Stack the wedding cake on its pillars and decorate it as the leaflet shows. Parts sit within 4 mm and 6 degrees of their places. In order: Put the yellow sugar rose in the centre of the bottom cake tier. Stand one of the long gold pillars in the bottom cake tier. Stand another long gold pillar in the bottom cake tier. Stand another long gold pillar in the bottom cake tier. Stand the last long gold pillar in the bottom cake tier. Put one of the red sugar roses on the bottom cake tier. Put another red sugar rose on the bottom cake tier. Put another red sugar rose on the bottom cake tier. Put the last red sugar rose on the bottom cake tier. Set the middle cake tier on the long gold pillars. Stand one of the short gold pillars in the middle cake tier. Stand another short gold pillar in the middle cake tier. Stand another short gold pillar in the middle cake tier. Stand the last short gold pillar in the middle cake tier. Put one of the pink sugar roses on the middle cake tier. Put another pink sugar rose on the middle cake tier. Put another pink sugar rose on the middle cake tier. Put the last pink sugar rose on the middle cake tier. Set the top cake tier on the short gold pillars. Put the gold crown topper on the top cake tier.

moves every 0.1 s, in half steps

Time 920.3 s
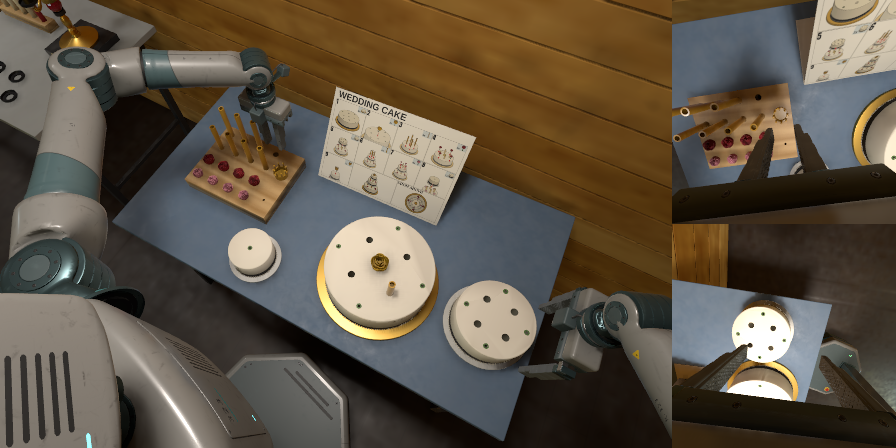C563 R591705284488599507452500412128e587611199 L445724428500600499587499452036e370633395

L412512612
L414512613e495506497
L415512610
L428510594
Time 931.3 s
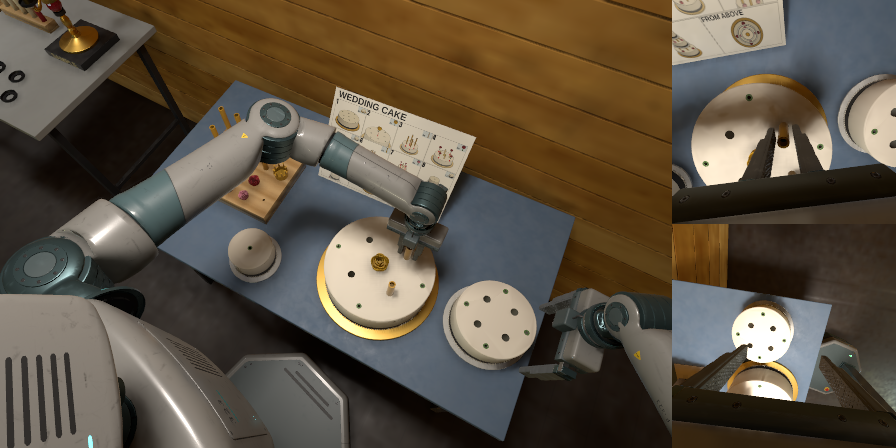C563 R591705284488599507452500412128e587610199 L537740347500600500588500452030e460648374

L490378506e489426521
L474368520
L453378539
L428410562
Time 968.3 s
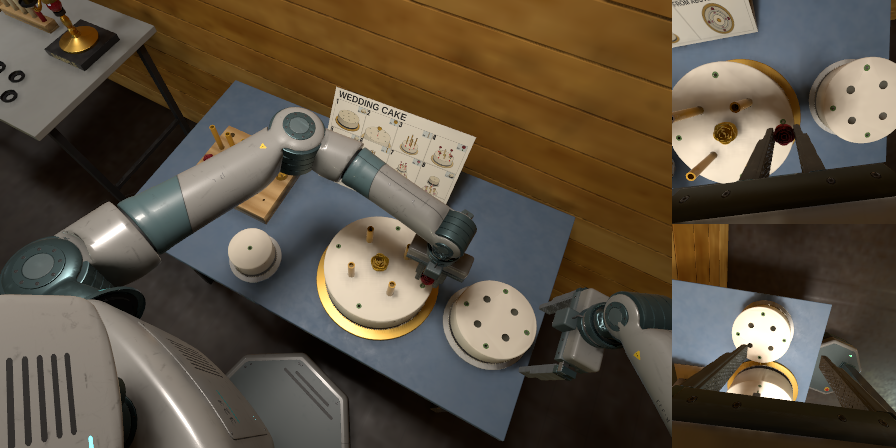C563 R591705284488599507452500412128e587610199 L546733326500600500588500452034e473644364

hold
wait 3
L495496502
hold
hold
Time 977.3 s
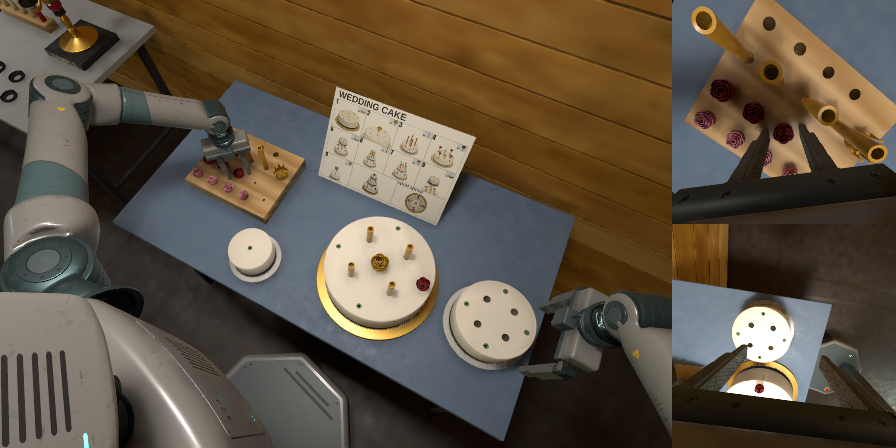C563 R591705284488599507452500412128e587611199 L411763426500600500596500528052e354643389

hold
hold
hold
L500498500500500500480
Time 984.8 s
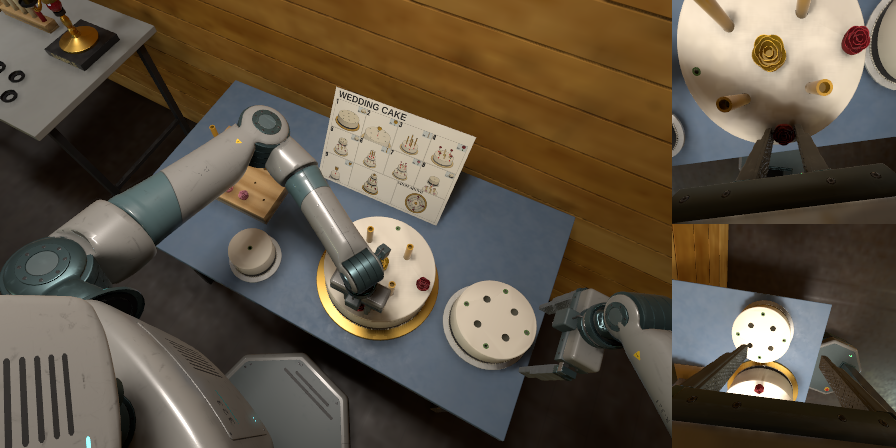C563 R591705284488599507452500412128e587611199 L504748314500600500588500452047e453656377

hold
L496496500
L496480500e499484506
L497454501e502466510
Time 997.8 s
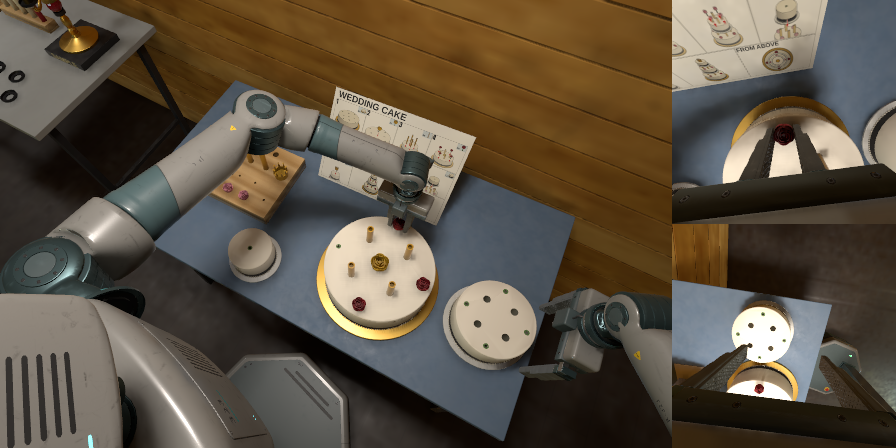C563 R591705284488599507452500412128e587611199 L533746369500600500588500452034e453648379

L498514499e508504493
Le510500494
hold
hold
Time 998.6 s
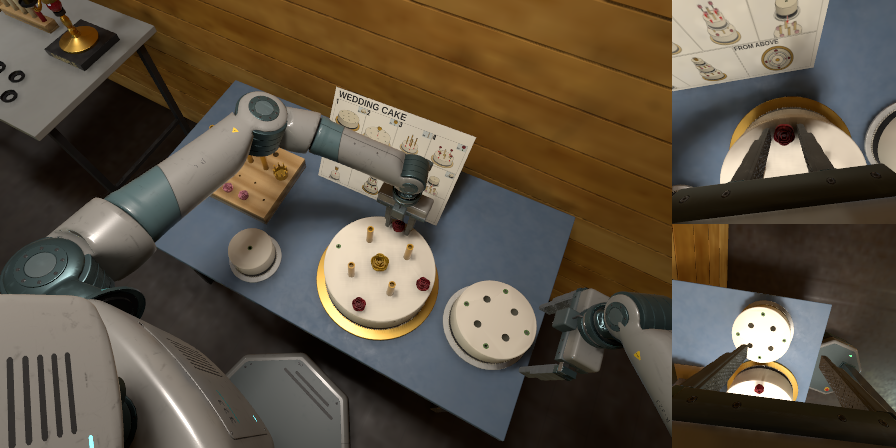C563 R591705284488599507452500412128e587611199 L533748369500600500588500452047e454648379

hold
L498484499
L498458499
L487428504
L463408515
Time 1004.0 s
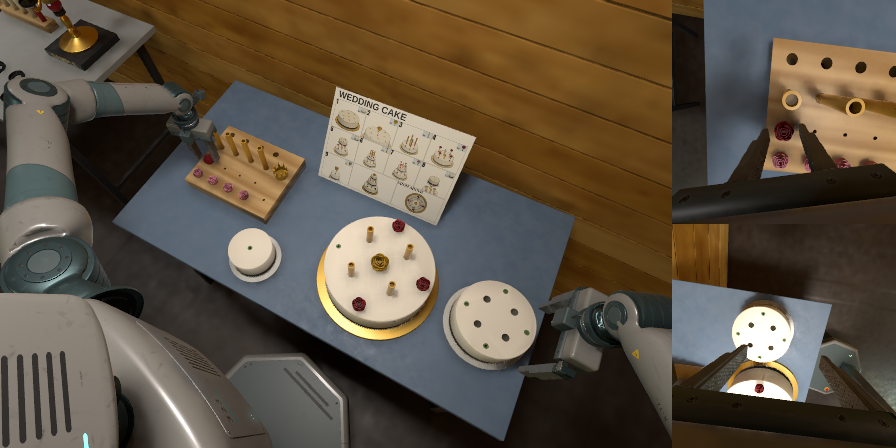C563 R591705284488599507452500412128e587611199 L384761441500600500597500476052e346641385

L499518497
L499508497
hold
hold
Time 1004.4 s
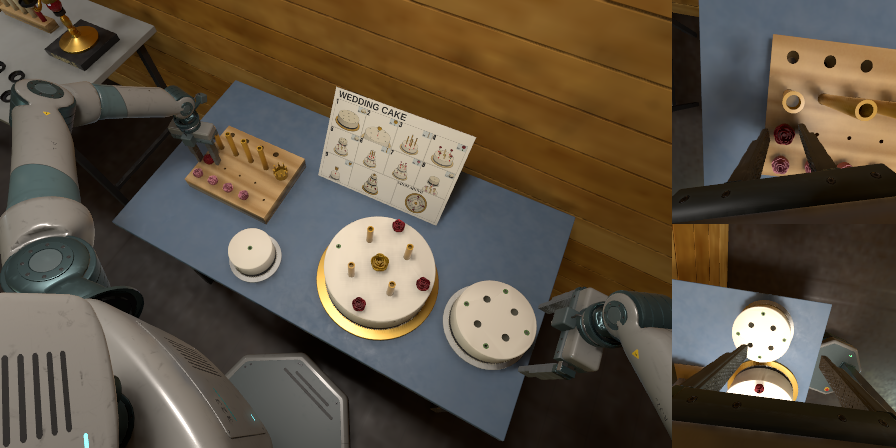C563 R591705284488599507452500412128e587611199 L384764441500600500597500476052e347643385

L501498498500500500480
hold
hold
L499498497500500500496
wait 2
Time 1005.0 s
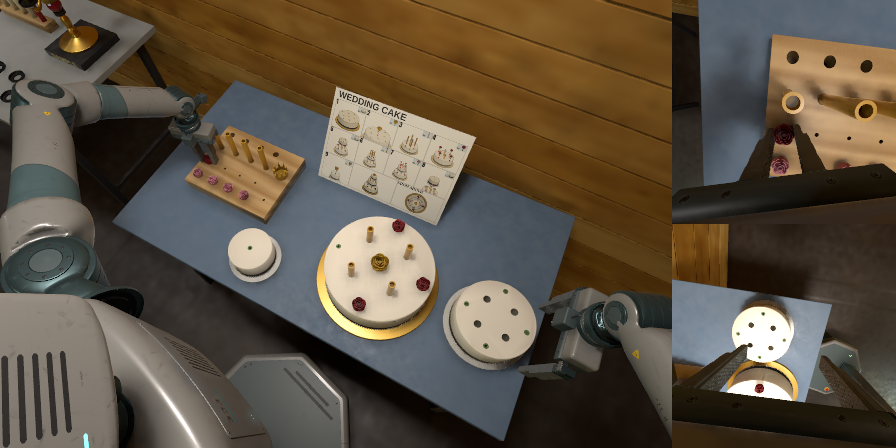C563 R591705284488599507452500412128e587611199 L384764441500600500597500476034e347643386

L499470497
L499438497
L505398494
L516376486e456452480
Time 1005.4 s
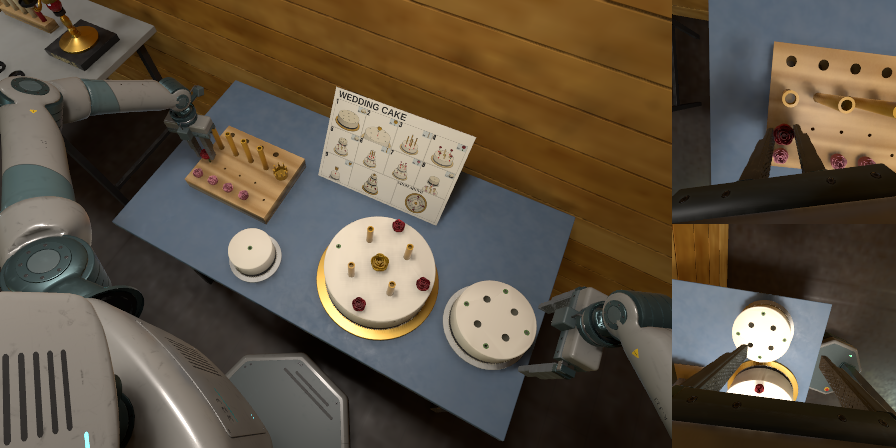C563 R591705284488599507452500412128e587611199 L385754441500600500597500476034e343640384

L543384464500502500500e469456486
L571408440500504500500
L596440421499506502500
L610462412498508499500
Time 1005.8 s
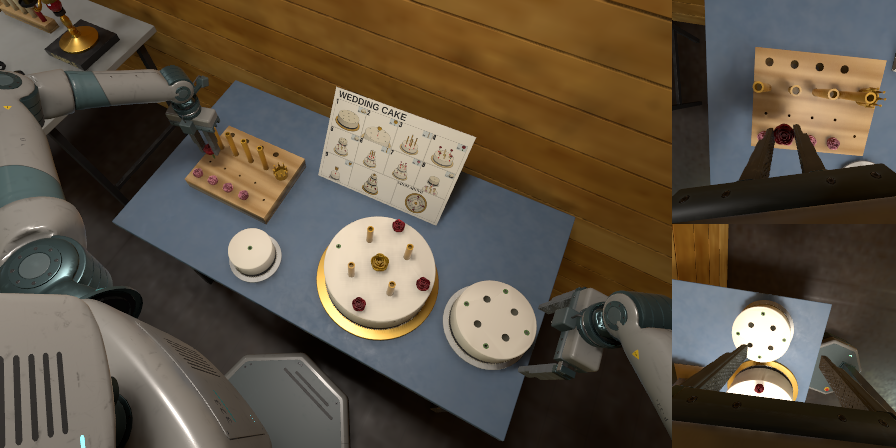C563 R591705284488599507452500412128e588611200 L396740432500600501596500474034e338633382

L615474406498508499500
L616480404498508499500
L617480402498508499500
L616482404500508500500e560500533
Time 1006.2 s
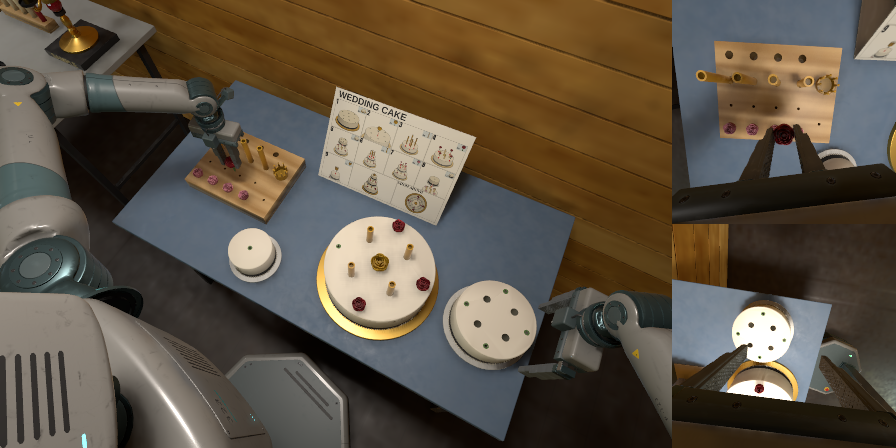C563 R591705284488599507452500412128e588610200 L415736417500600500595500469034e343634384

L616482404500508500500e570500535
L616480404500508500500e578498537
L616480404498508499500e587502537
L616480404498508499500
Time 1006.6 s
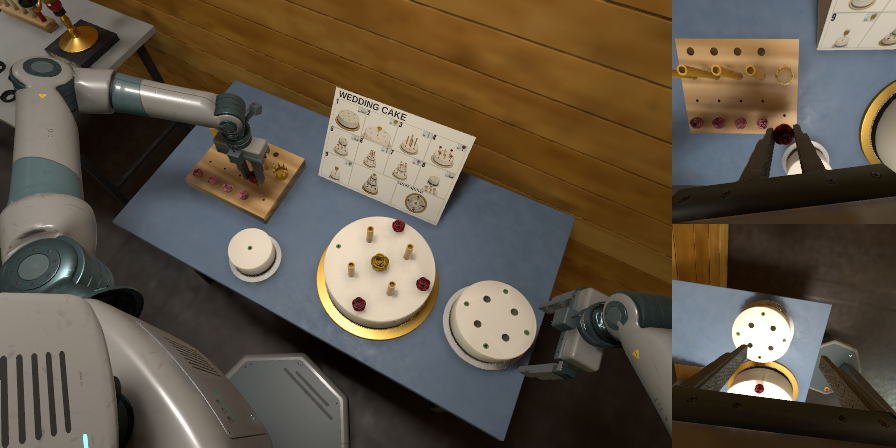C563 R591705284488599507452500412128e588611200 L434734401500600501594501465034e354634390

L616482404498508499500
L616482404498510499500
L616482404498510499500e620508529
L614482403500508500500e626504526
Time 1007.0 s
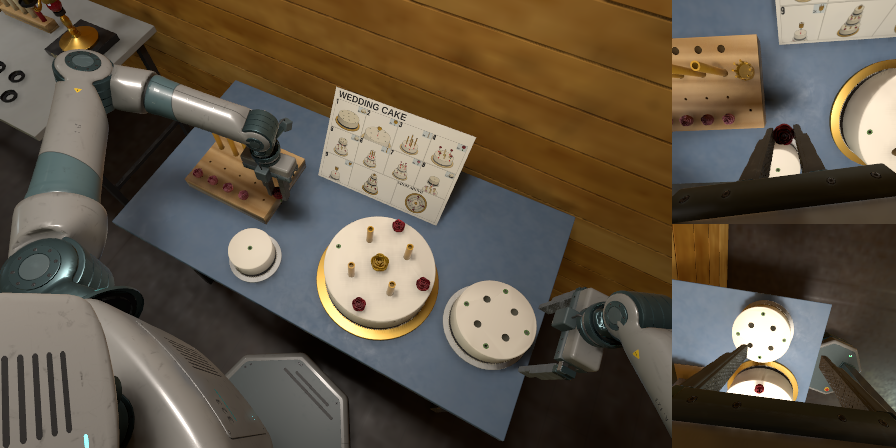C563 R591705284488599507452500412128e587611199 L453731386500600500592500460034e371635395

L616480404500508500500e630502521
L616480404500508500500e639504514
L615480406500508500500e642502507
L615482406501508498500e644502499
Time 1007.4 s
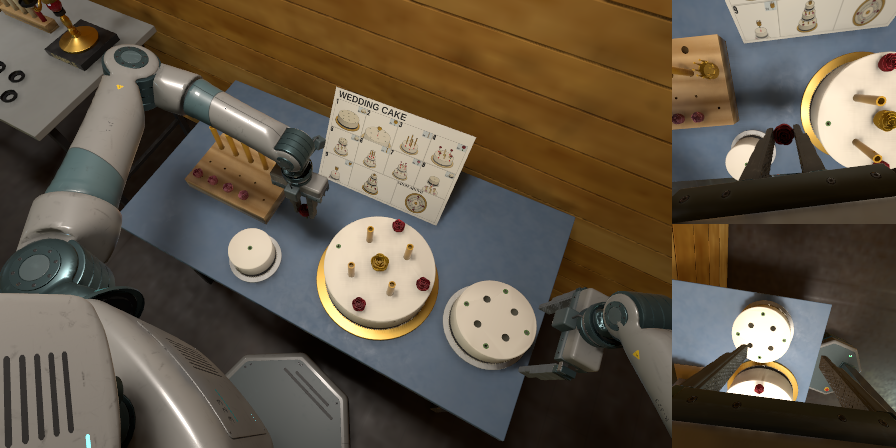C563 R591705284488599507452500412128e587611199 L472728371499600500590501456034e393635398

L615488406499508497500
L609496409499508497500
L583520430498508499500
L552538455
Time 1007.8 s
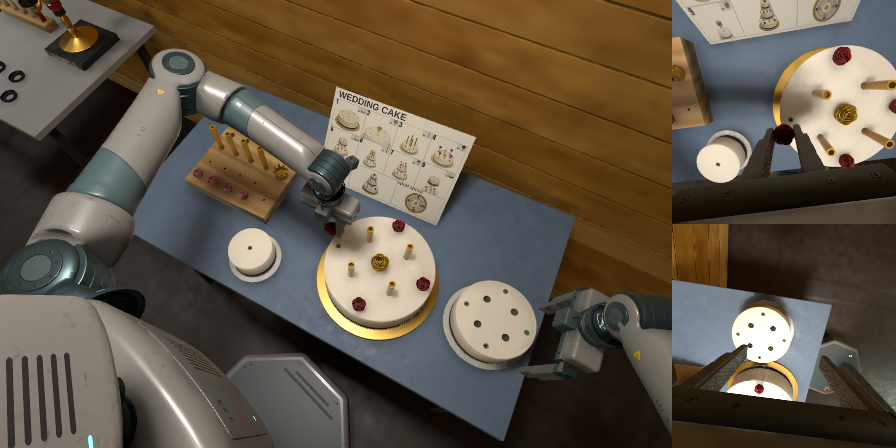C563 R591705284488599507452500412128e587611199 L489729357499600500588501452034e415637396

L522538478
L506524492
hold
hold
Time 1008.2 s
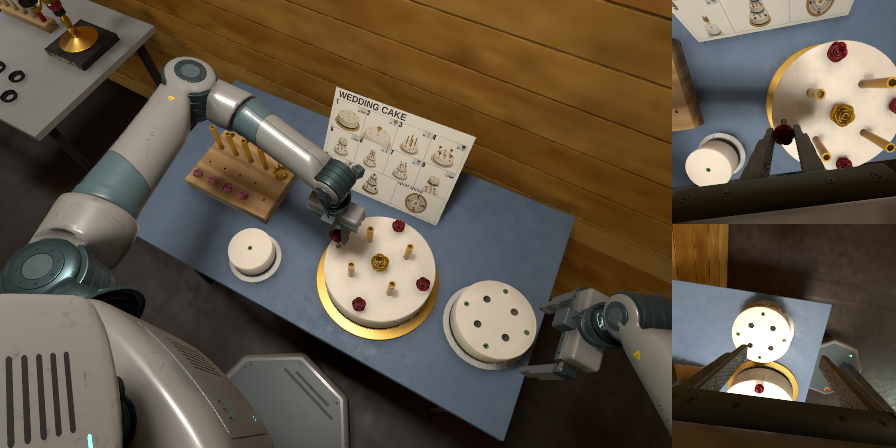C563 R591705284488599507452500412128e587611199 L491733355500600500588500452034e420641395

hold
L498498499
hold
L497498501
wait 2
L496508503
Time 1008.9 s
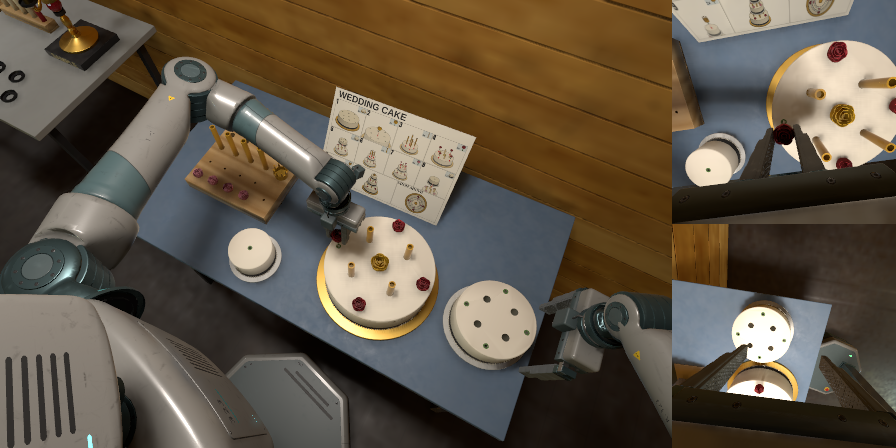C563 R591705284488599507452500412128e587611199 L491733356500600500588500452034e420641395

L496518503
L496526503
L497524501
L498520499
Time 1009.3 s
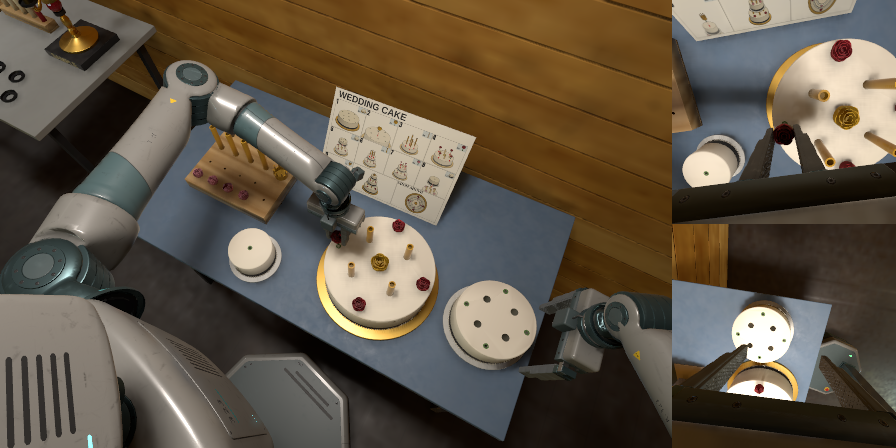C563 R591705284488599507452500412128e587611199 L491736356500600500588500452034e419643394

L498518499
L498520499e506510496
L498524499e509510496
L498530499
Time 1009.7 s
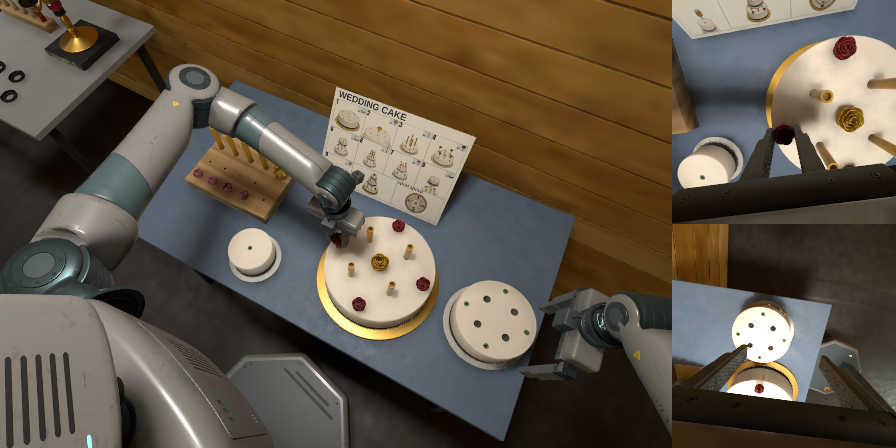C563 R591705284488599507452500412128e587611199 L491740356500600500588500452034e420645394

L498534499
L498534499
L496530500
L496522500
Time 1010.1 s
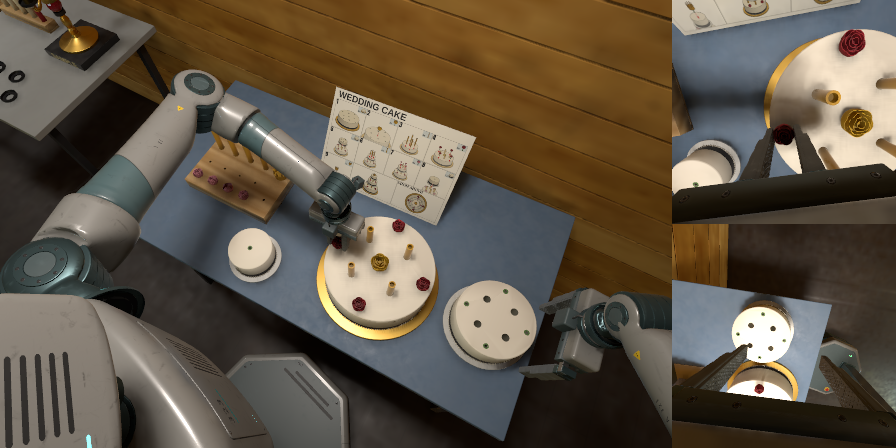C563 R591705284488599507452500412128e587611199 L491746356500600500588500452034e421648393

L497514501
hold
hold
hold
L498500499500500500513
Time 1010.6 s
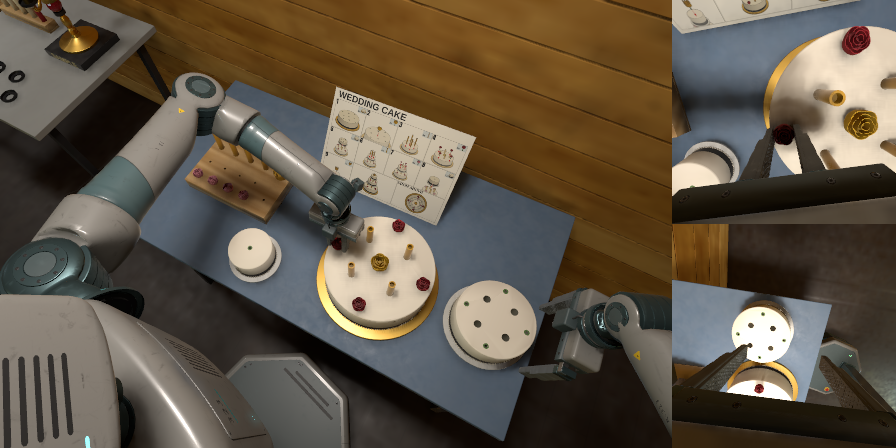C563 R591705284488599507452500412128e587611199 L491747356500600500588500452034e421649393

hold
hold
hold
hold
hold
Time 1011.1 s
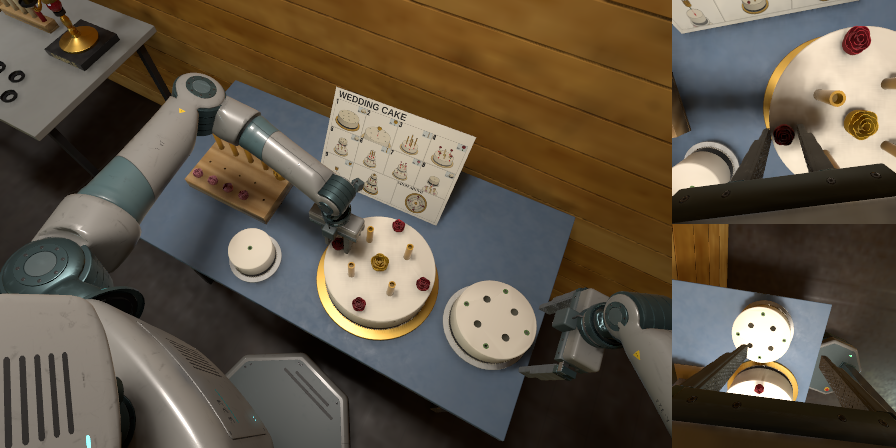C563 R591705284488599507452500412128e587611199 L491748356500600500588500452047e421649393

hold
hold
R508508502 L496484500
R527528509 L497458501
R551554515 L504424497
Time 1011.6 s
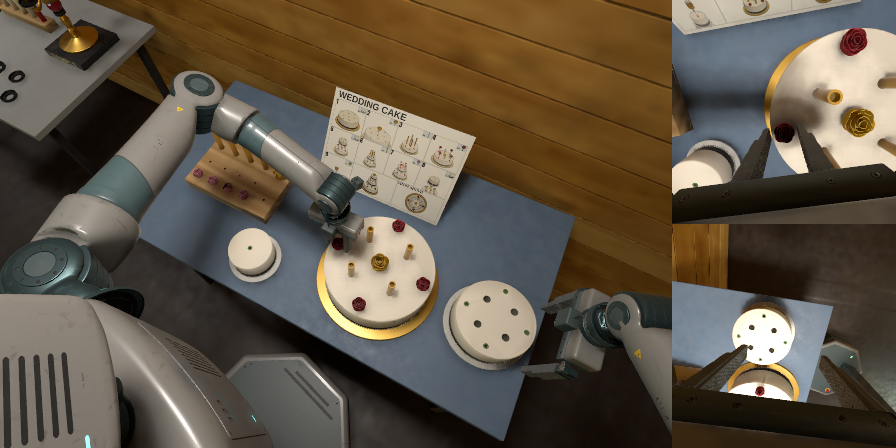C563 R593708285488599507452500412128e588611200 L491744356500600500588500452047e420648393

R574576522 L515394492e512440506
R588594525 L531386482501508498500e530430502
R591604528 L549398473501518498500e550438494
R584614525 L567424465501530498500
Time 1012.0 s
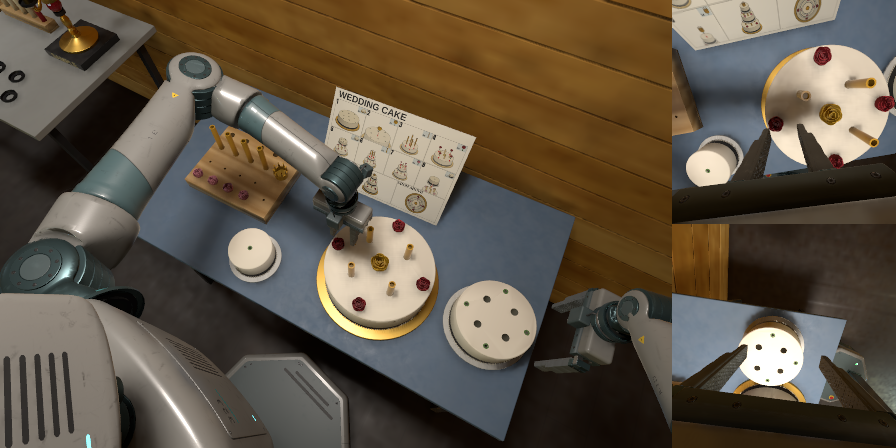C563 R607723289487599506452499412128e589620209 L497727353501600500585499447047e423638394

R568624521 L578450461501540498500
R549622514 L584470458502546496500
R528608507 L585484456501548494500
R512576504e493552537 L586492454501548494500
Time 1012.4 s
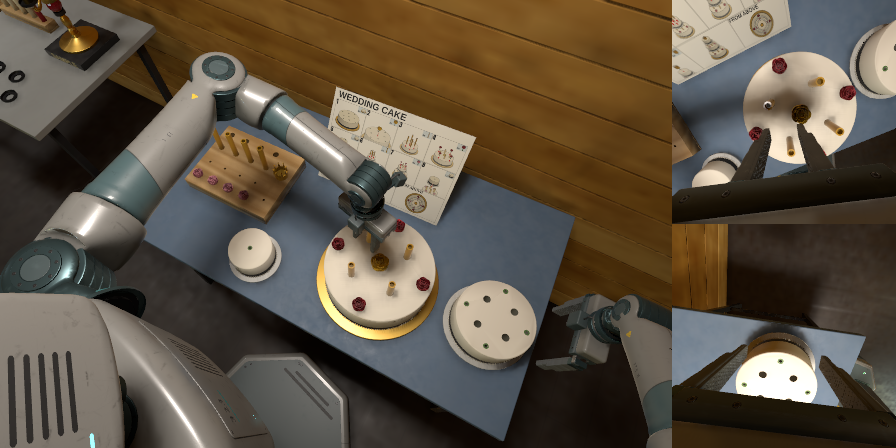C563 R616742291487599506452499412128e588634219 L511722347503600500569498427047e436635390

R502542501e495528524 L586494454501548494500
L588496455503548495500
L588496455503548495500
L590496456501548494540e581502451
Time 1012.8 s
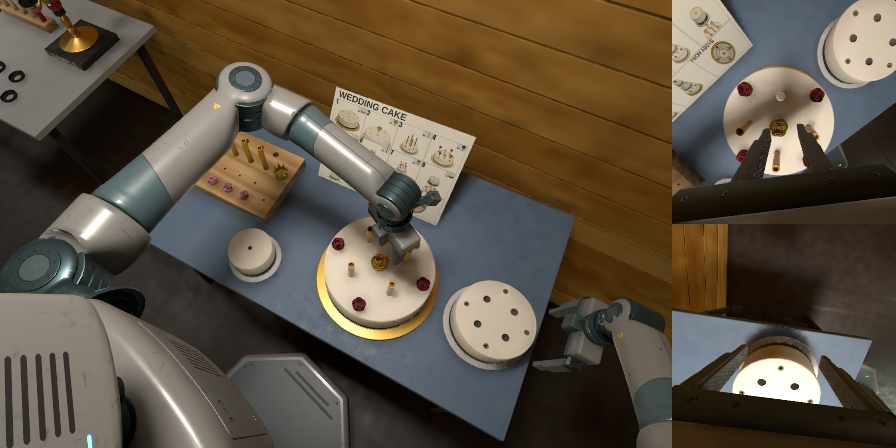C563 R616746291488599507452500412128e588637221 L525722339505600500546498411047e450635383

L588496455501546494540
L588496455501546494540
L588496455501548494540
L588498455501548494537
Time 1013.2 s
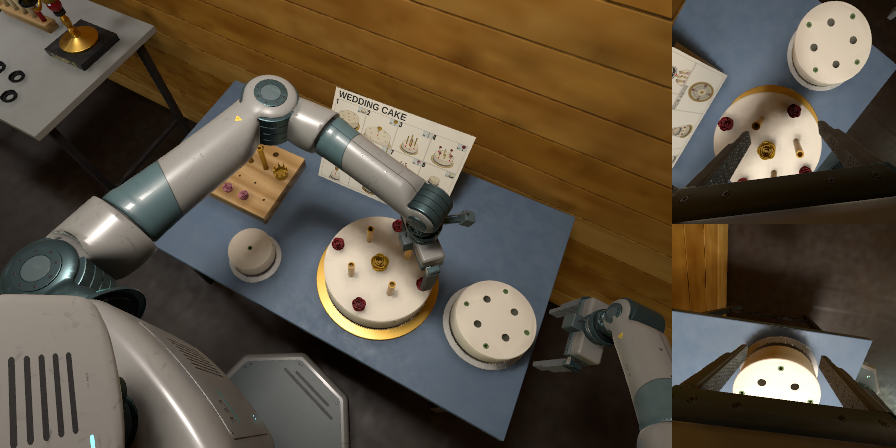C563 R616746291488599507452500412128e588637221 L540722332508600499521497402128e461635375

L588502455501548494500
L586510454501548494500e569516434
L583522457501548494500
L576538460503548495500
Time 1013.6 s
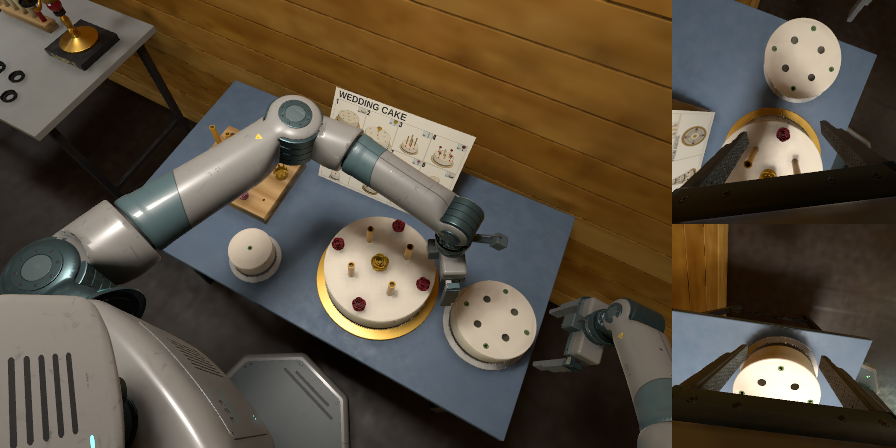C563 R616746291488599507452500412128e588637221 L555724324509600496494497400128e472638365

L566556466504548493500
L552570473502548492500
L539582480502546492500
L522584487501544494500
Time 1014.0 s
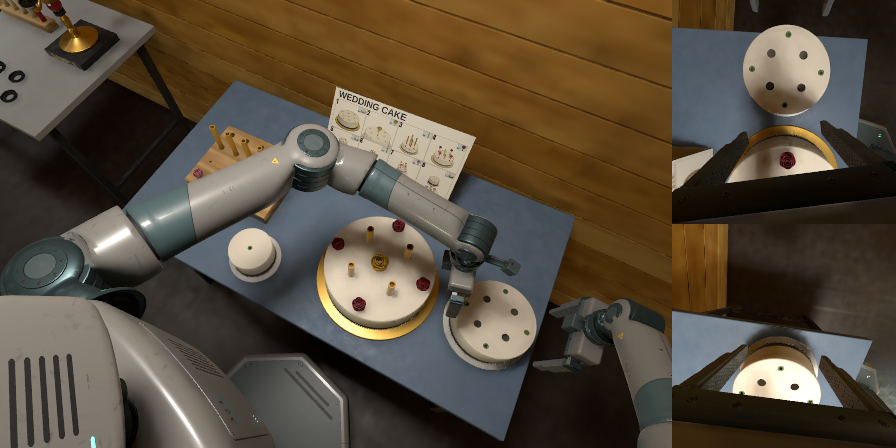C563 R616746291488599507452500412128e588637221 L564736320511599495467498406128e479646356

L512580490501540494500e513554466
L504562496502532496500
L501536498
L498516499501508498500
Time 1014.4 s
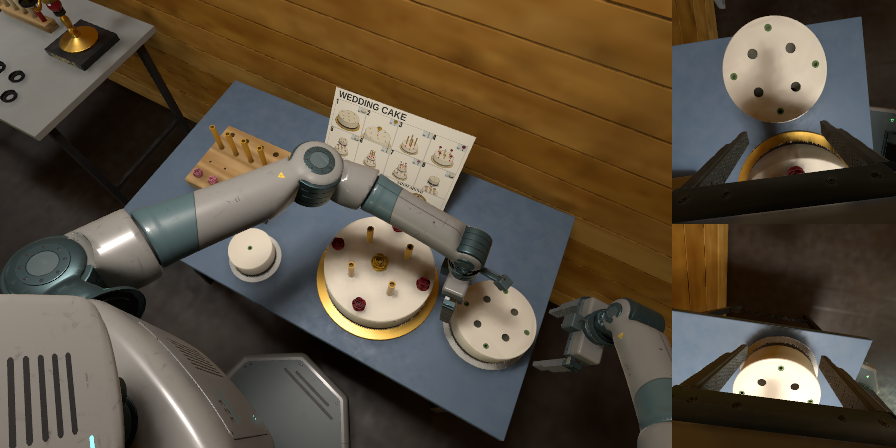C563 R616746291488599507452500412128e588637221 L565746319511599493452500412128e480653351

L497502501
hold
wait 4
R496496500
hold
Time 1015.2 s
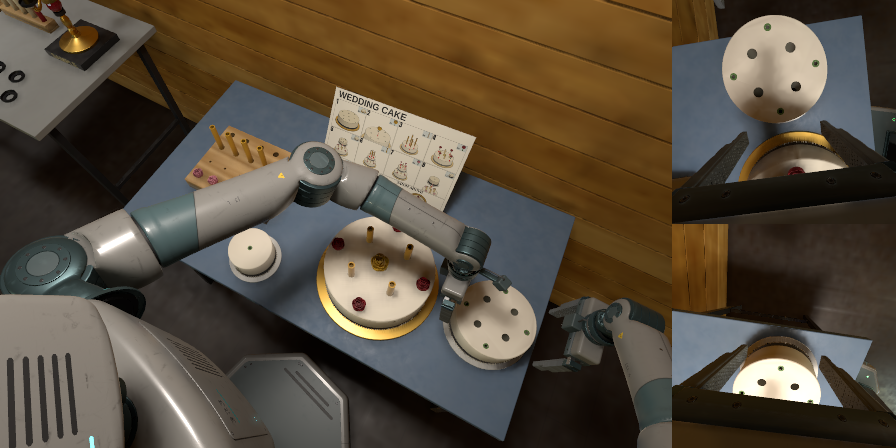C563 R616746291488599507452500412128e588637221 L565746319512599493452500412128e480653352

hold
hold
R496514500 L496516503
R496536500 L496538504
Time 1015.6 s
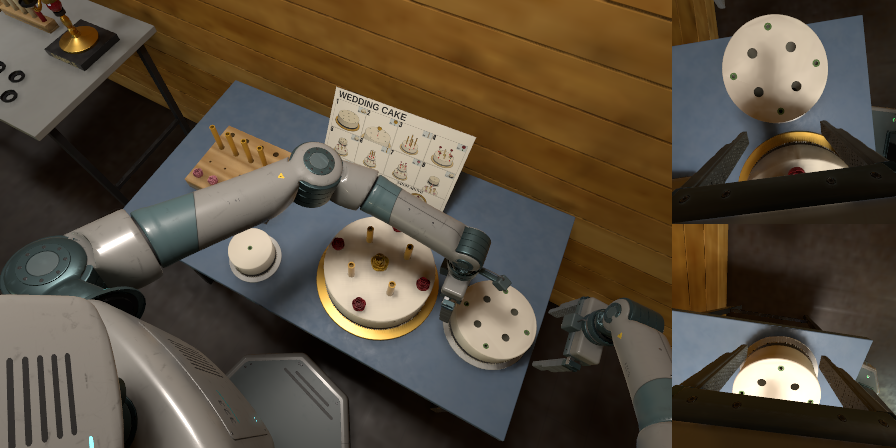C563 R616747292488599507452500412128e588637222 L565747319512599493452500412128e480653351

R494566499 L496570504
R497586501 L496590503
R496600500 L497600501
R496600500 L496600498e506564449
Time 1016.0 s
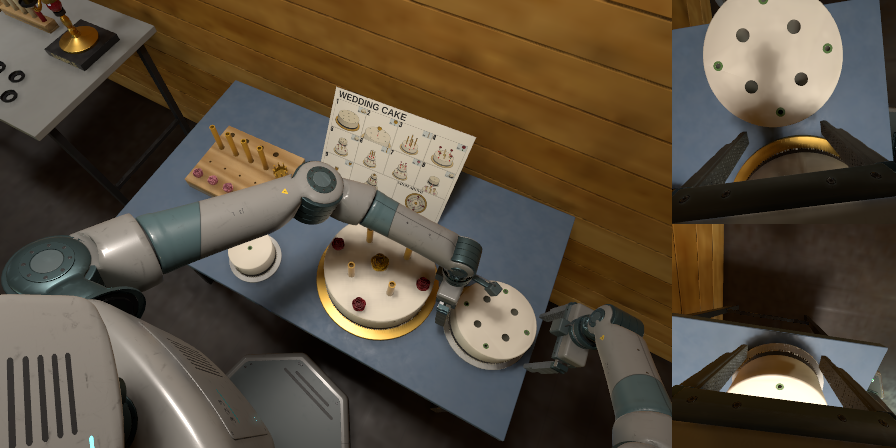C563 R616761292487599507452500412128e586646226 L565762320512599493452499412128e480662347

R496590498 L496588498e506556449
R496574500 L496574500e506548454
R498552499 L496552498e504536462
R496534500 L497536501
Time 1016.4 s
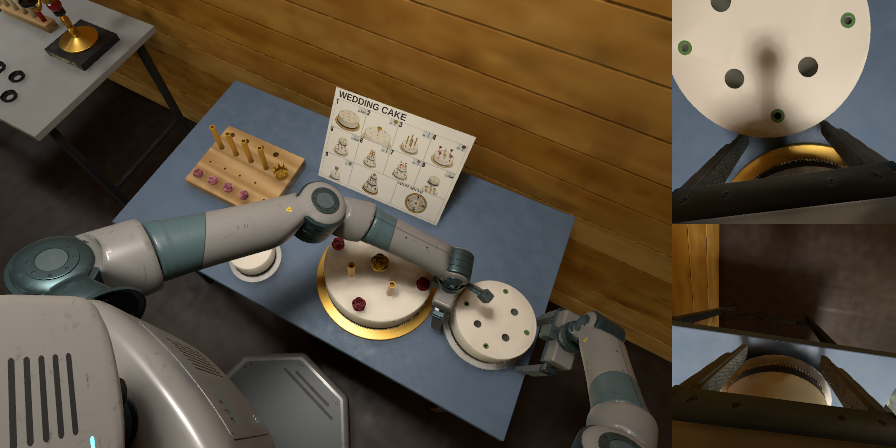C563 R615774292487599507452500412128e583656230 L565774320512599493452500412128e481670340

R495518502 L502520496
R488508505 L507510495
R479502510 L514502489
R470498514 L522498487
